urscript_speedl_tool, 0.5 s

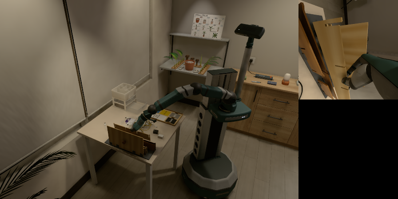R -136 999 1241, -57 71 40, -46 13 -88, 0, tips 15 38 124, 17 53 125, 6 45 63. Base. Camera 1151, 0 51 86, 100 0 0

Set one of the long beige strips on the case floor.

speedl(in_tool([-0.023, -0.016, -0.022, 0.00, 0.00, 0.00]), a=5)
rq_move(254)
set_thumb([0.000, 0.000, 0.000])
set_index([0.000, 0.000, 0.000])
set_middle([0.000, -0.002, 0.000])
set_base([0.000, 0.000, 0.000])
